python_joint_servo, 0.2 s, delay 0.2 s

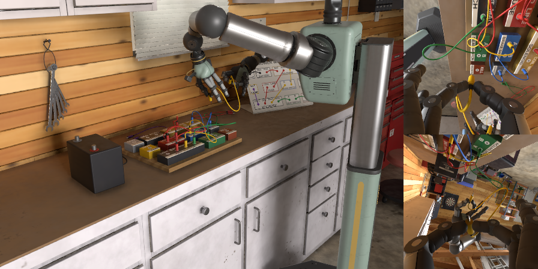R joints 64 69 -76 109 -23 43 -52, 504 -119 261, 4 98 -21, -93 -5 -36, 6, tips 0 -14 129, 23 77 146, 0 9 130, -23 77 145. L joints 117 39 -108 105 -67 33 -38, 502 112 263, -12 -32 -94, 94 -34 -1, 5, tips 0 13 144, 23 -77 145, 0 -10 146, -23 -78 145. Torso joints 834. Base. Camera -197 1572 658, 42 -84 -33, -90 -44 -2
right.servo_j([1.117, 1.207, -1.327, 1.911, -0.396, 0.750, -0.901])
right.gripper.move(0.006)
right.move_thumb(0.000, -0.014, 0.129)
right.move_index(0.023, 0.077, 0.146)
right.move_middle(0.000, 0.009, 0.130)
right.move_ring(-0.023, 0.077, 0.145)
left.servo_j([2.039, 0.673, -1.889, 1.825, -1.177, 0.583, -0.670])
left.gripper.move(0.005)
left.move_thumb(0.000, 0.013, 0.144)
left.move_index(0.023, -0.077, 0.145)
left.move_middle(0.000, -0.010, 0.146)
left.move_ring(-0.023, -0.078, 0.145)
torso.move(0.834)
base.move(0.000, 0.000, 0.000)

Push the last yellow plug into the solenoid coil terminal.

right.servo_j([1.117, 1.205, -1.327, 1.909, -0.397, 0.750, -0.901])
right.gripper.move(0.000)
right.move_thumb(0.000, -0.009, 0.127)
right.move_middle(0.000, 0.001, 0.126)
left.gripper.move(0.000)
left.move_thumb(0.000, -0.010, 0.133)
left.move_middle(0.000, 0.024, 0.124)
left.move_ring(-0.023, -0.078, 0.146)
base.move(-0.003, 0.000, -0.210)
